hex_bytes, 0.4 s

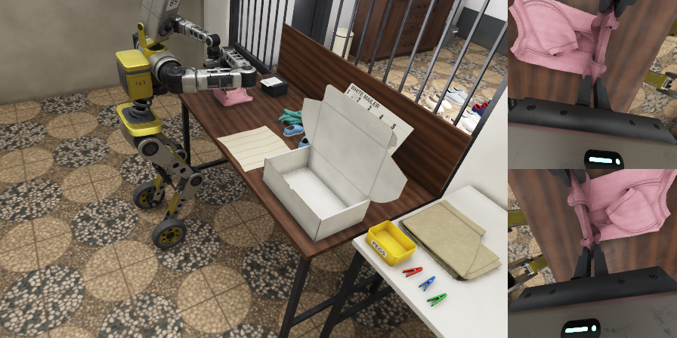R -86 929 1756, -7 99 12, 86 0 51, 8. L -142 930 1851, 7 99 -12, -86 0 -51, 7. Base. Camera 1824, 5 64 76, 100 -8 0

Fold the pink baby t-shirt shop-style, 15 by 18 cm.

8079887EC800800800EDF80267D7E7800800800EFA800800800
